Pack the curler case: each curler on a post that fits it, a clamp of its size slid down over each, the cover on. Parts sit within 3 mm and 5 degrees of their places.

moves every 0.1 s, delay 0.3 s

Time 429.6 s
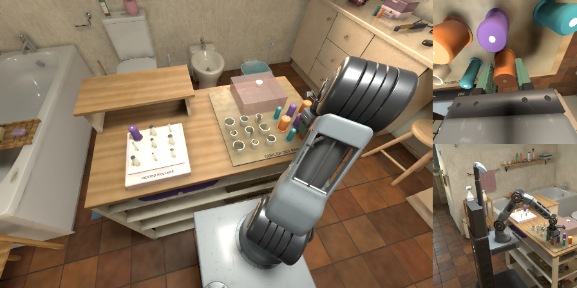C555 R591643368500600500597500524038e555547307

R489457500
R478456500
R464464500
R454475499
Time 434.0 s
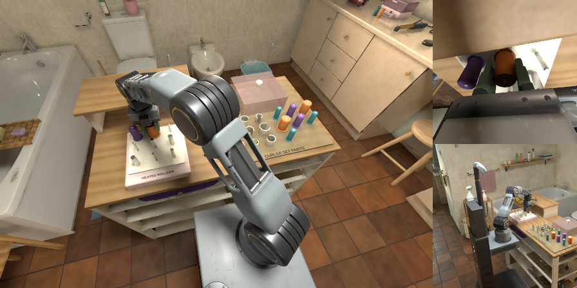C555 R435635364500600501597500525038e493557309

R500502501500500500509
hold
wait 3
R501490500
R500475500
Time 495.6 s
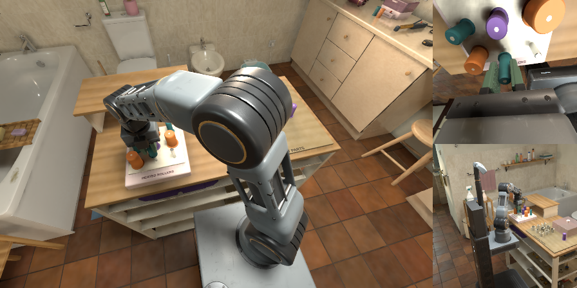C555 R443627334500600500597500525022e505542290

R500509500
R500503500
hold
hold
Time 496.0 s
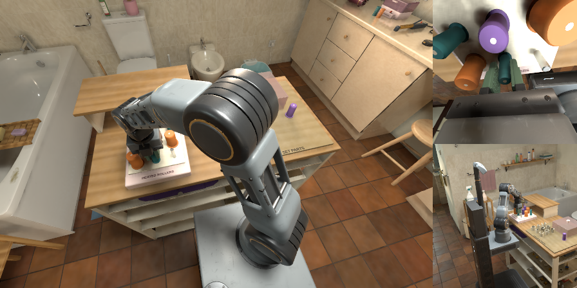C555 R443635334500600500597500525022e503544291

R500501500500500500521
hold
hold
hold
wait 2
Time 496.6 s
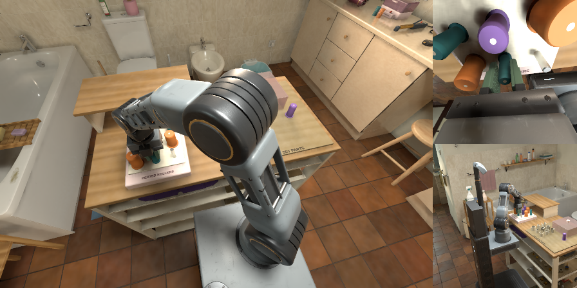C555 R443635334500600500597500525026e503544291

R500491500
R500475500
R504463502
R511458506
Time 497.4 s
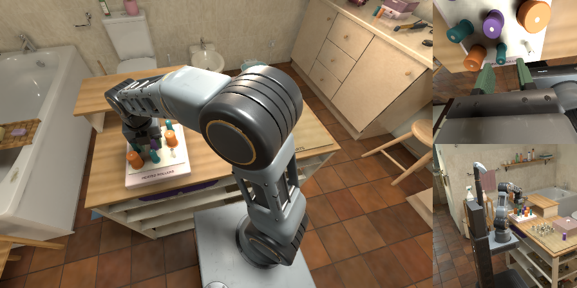C555 R448618336500600500597500525043e511540287

R550504523
R551505524500501500500
R551505524
R550505523
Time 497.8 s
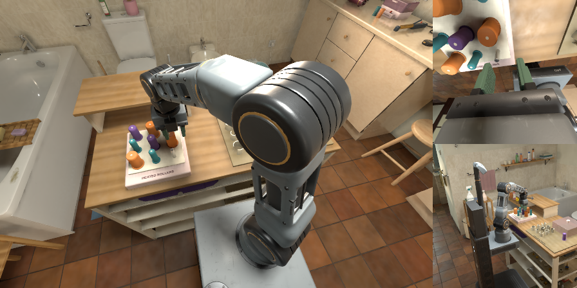C555 R470617346500600500597500525043e520537286

R550505523
R550505524
R551505524
R551505524
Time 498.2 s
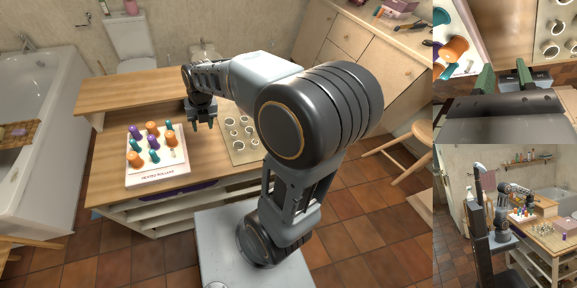C555 R492619356499600500597501524043e525536286

R550505524
R550505524
R551506524
R551505524
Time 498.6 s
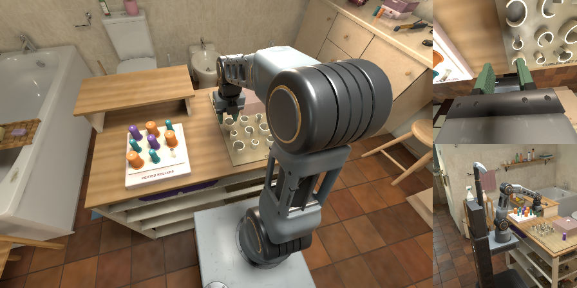C555 R511621365499600500597501524043e528537289

R550505524
R550505524
R551506524
R551506524
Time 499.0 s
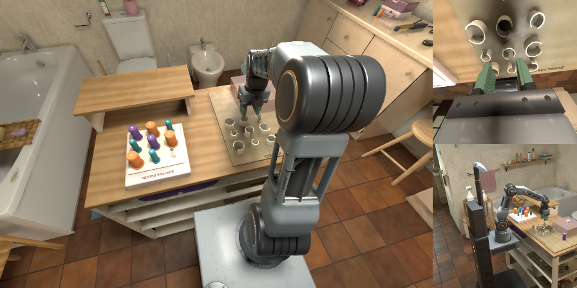C555 R536623377500600500597501524043e534540299

R551506524
R551506524
R550508524
R550510524
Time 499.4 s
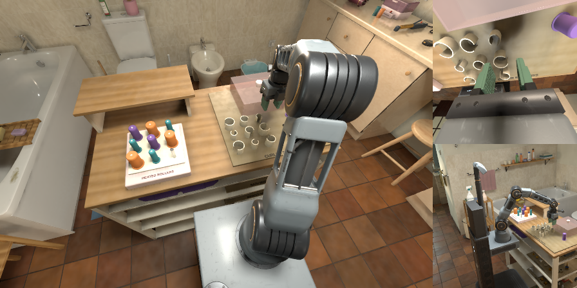C555 R555625385500600499597500524043e539544307

R544512521
R533515516
R519513510
R508507504
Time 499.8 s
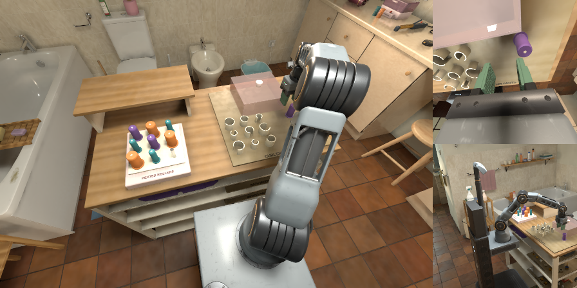C555 R577628395500600499597500524043e549553318

R502502501501501500500
hold
hold
R500512500
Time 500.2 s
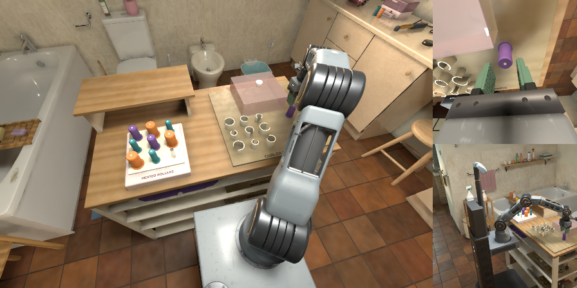C555 R584632399500600500597500524043e554559323

R500523500
R500526500
R500521499
R500512500
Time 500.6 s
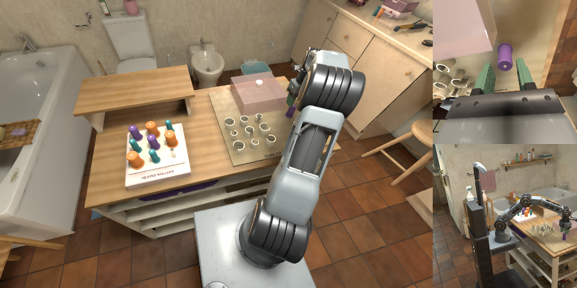C555 R584637399500600500597500523043e554560324

R500504500
hold
hold
hold
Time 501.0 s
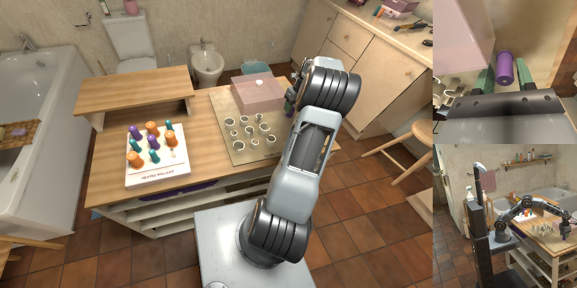C555 R584643399500600500597500523043e555562326

R500500500500500500460
R500500500500500500460
R500500500500500500460
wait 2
R500500500500500500465
hold
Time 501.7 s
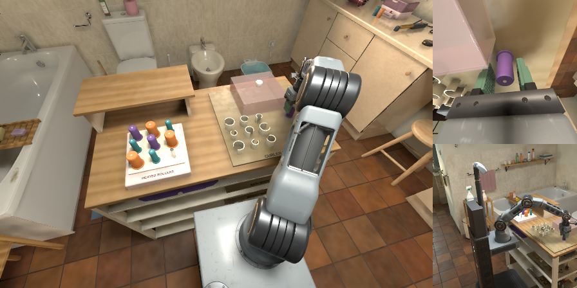C555 R584643399500600500597500523039e555562326

hold
R498498499
R490489495
R480479491
R468476485
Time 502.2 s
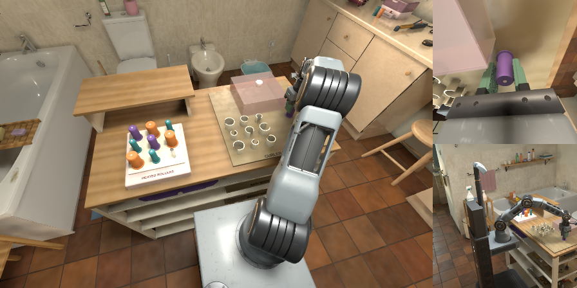C555 R584643399500600500597500523030e555562325

R459480480
R455484477
R453487477
R452489477
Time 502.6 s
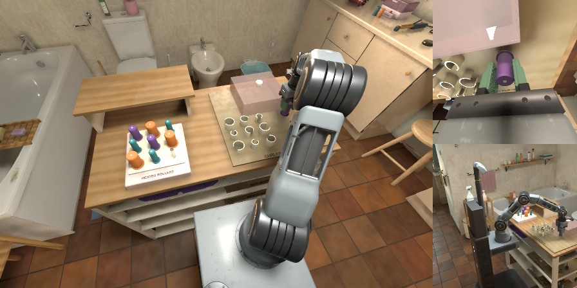C555 R571634392500600501597500523030e547552317

R452490476
R452491476
R452492477499499500500
R452493477
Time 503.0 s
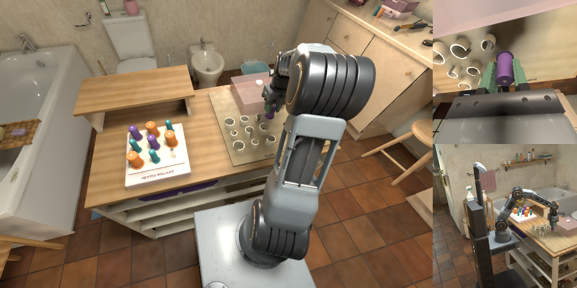C555 R553629384500600501597500523030e540545309

R452493476
R452492476
R452492477
R452493477
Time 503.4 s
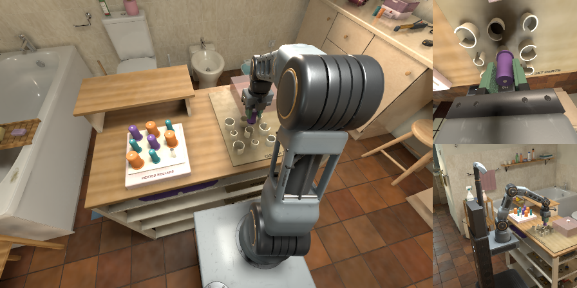C555 R529626372501600500597499524030e532539296

R452493477
R452492476
R452492477
R452493477
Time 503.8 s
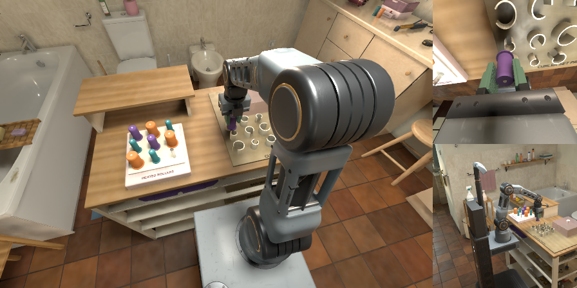C555 R511623363501600500597499524030e529537290

R451493477
R451493476
R451493476
R451494477
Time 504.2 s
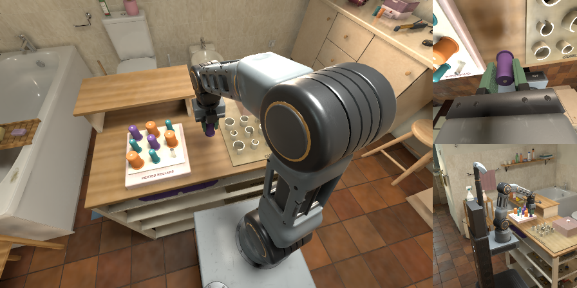C555 R487619352501600500597499524030e525536284

R453497478
R462501482
R472505487
R485504493
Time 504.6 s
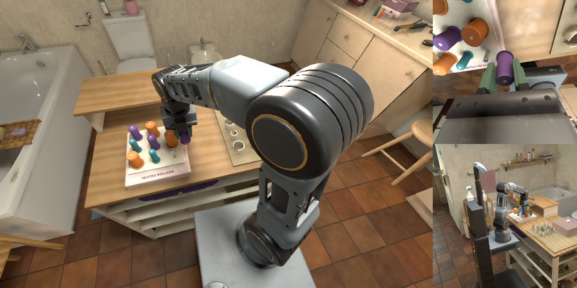C555 R469617343500600501597500524030e522536284

hold
hold
hold
R500506500
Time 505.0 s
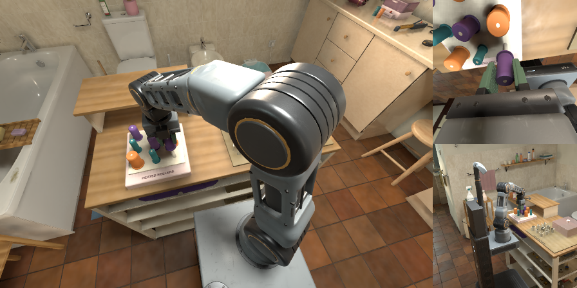C555 R459618338500600500597500524030e517538285

R501512500
R500516500
R500518500
R500522500
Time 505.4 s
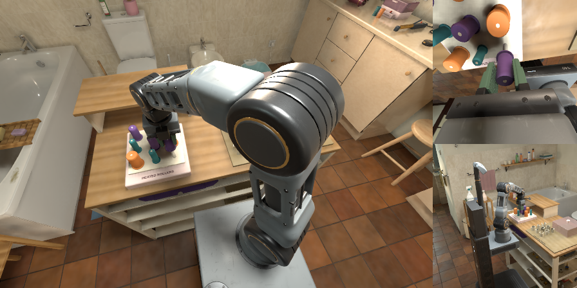C555 R459621338500600500597500524030e516538285

R501525500
R500523500
R500517500
R500509500
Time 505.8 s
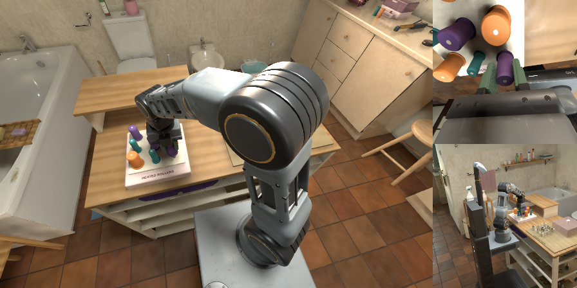C555 R459630338500600500597500524030e513539288

R500503500
hold
hold
R500502500500500500520
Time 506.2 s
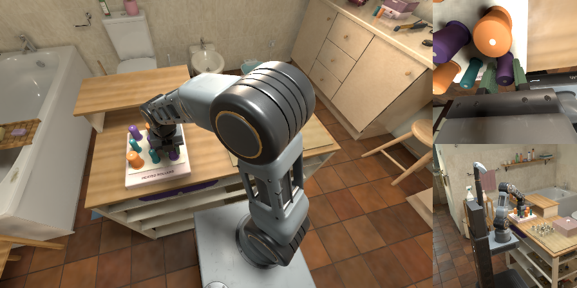C555 R459635338500600500597500524030e512540290

hold
hold
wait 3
R500491501
R500476501
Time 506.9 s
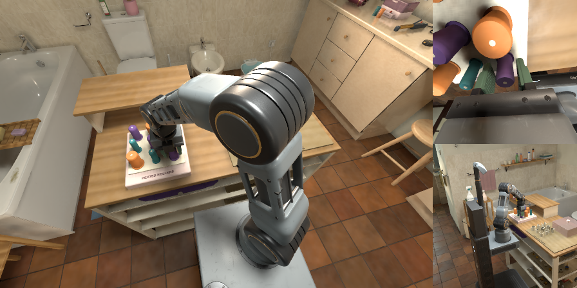C555 R459635338500600500597500524050e512540290

R503465501
R509460502
R521468505
R537486508
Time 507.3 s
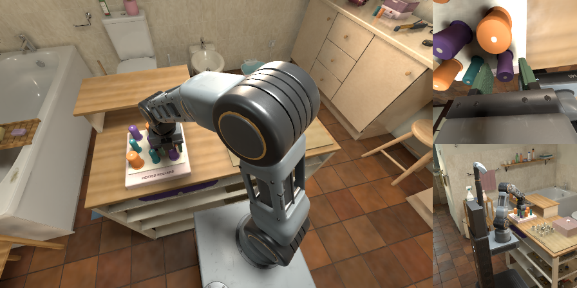C555 R459629338500600500597500524050e515538287

R548501510
R550507510
R550509510
R550510511
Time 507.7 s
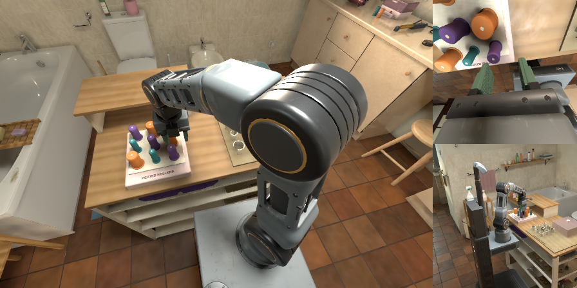C555 R471618341499600500597501524050e524536281

R550510511
R550510511
R550511511
R551511511
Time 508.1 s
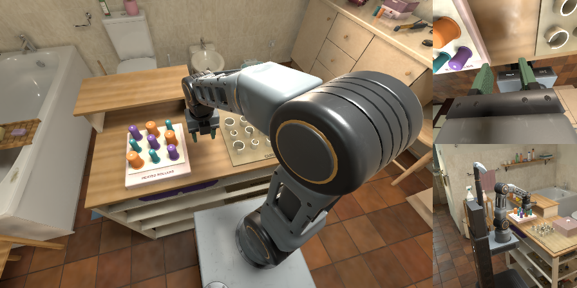C555 R493622345499600500597501524050e529535278

R551511511
R550511511
R550511511
R550512511
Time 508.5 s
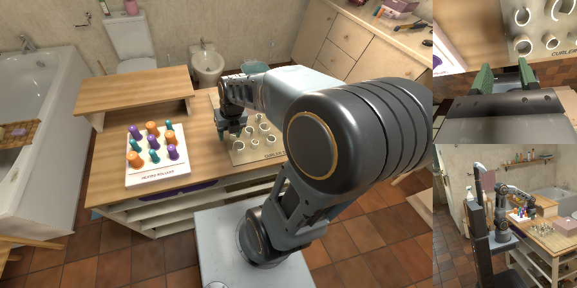C555 R515626350499600500597501524050e531535278

R549513510
R548515511
R542517509
R531517507
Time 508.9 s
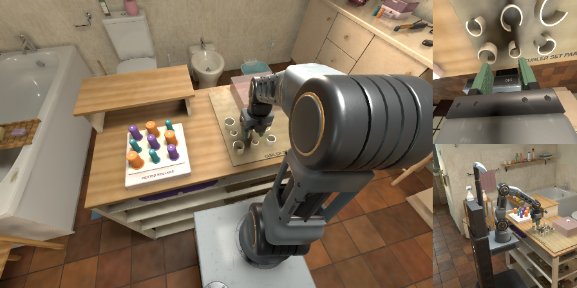C555 R537631354499600500597501524050e534536284

R518513504
R508507502
hold
R500500500500501500500
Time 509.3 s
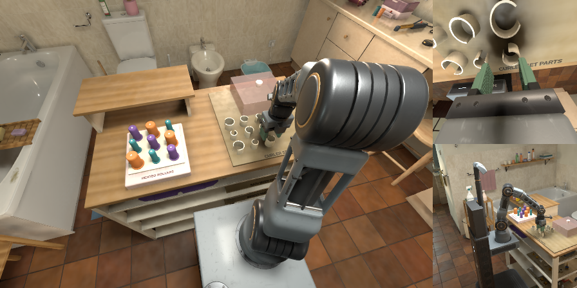C555 R551637357499600500597501524050e537537291

hold
hold
R500510501
R499519502
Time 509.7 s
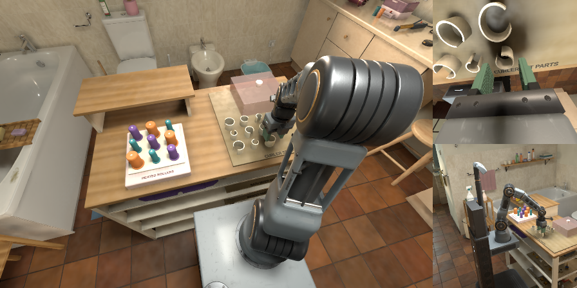C555 R554639358500600500597500524050e538538293

R499521501
R500517500
R500510499
hold
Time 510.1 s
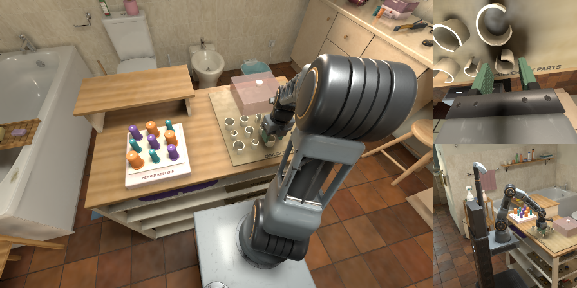C555 R553644358500600500597500524050e539539297

R500500500
hold
R500500500500500500460
R500500500500500500460
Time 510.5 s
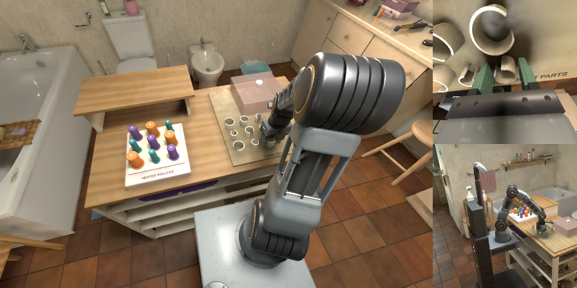C555 R553648358500600500597500524050e539540299

R500500500500500500460
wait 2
R500500500500500500460
R500500500500500500464
hold
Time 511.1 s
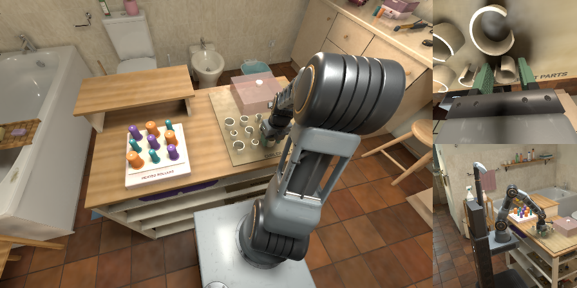C555 R553648358500600500597500524039e539540299

R499497500
R496484500
R491471501
R478465501
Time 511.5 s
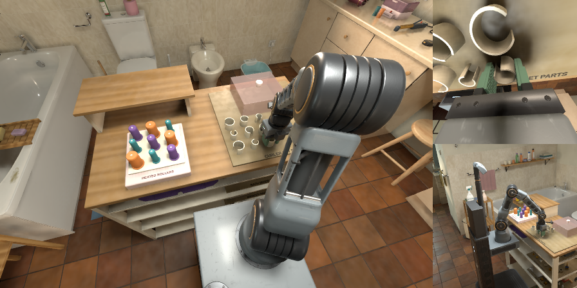C555 R553648358500600500597500524036e539540298

R465465501
R456471500
R452478500
R449485501
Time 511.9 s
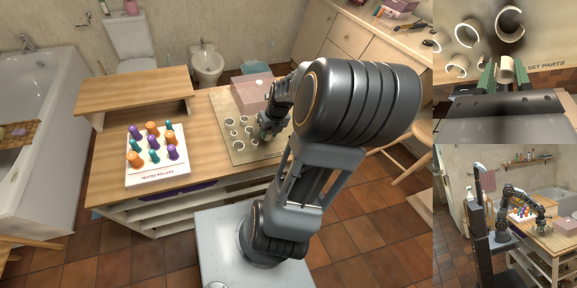C555 R544633359500600500597500524036e535537289

R447489501
R446492501
R446495500
R445496501
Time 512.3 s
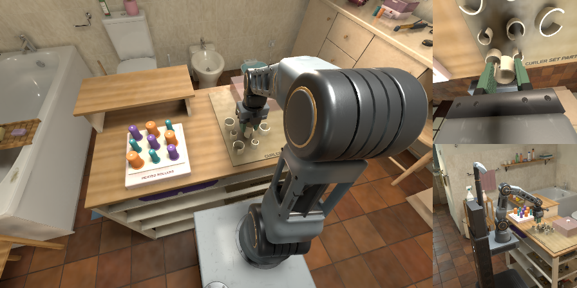C555 R522626359500600500597500523036e531536285

R445496501500499500500
R446496500
R446497500
R445497501
